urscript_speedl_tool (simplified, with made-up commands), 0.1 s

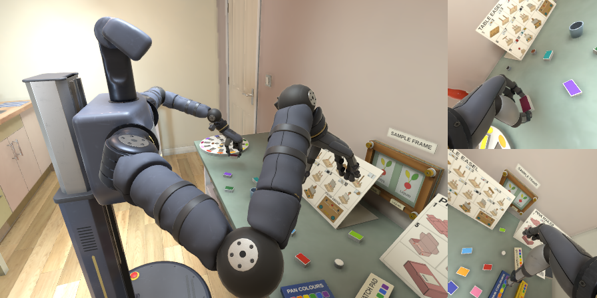R 241 313 528, 0 100 0, 97 0 24, 96, tips 15 -12 123, 21 106 124, 4 106 125, -13 107 122, -28 104 102. L 45 537 1136, 0 100 0, -97 0 26, 21, tips 15 -21 124, 16 -69 126, 6 -44 64, -10 -41 57, -21 -40 52. Base. Camera 604, -1 41 91, 100 2 0

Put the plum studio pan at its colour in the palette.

right: speedl(in_tool([0.000, 0.000, 0.000, 0.00, 0.00, 0.00]), a=5)
right: rq_move(0)
right: set_thumb([0.000, 0.000, 0.000])
right: set_index([0.000, 0.000, 0.000])
right: set_middle([0.000, 0.000, 0.000])
right: set_ring([0.000, 0.000, 0.000])
right: set_little([0.000, 0.000, 0.000])
left: speedl(in_tool([-0.161, 0.158, -0.001, 0.02, 0.00, -0.11]), a=5)
left: rq_move(240)
left: set_thumb([0.000, 0.000, 0.000])
left: set_index([0.000, 0.000, 0.000])
left: set_middle([0.000, 0.000, 0.000])
left: set_ring([0.000, 0.000, 0.000])
left: set_little([-0.004, -0.010, -0.010])
set_base([0.000, 0.000, 0.00])
